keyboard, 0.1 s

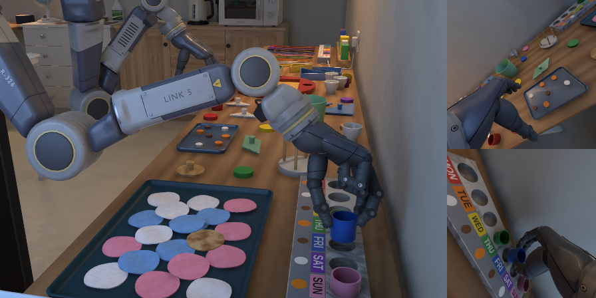R 167 318 583, 6 91 -42, 99 0 13, 29, tips 15 24 124, 24 68 125, 6 68 126, -10 42 56, -22 42 51. L -69 262 1182, 0 100 0, -97 0 22, 96, tips 15 12 123, 21 -106 124, 4 -106 125, -13 -107 122, -28 -104 102. Base. Camera 384, 0 35 94, 100 1 0

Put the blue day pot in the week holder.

R> x15
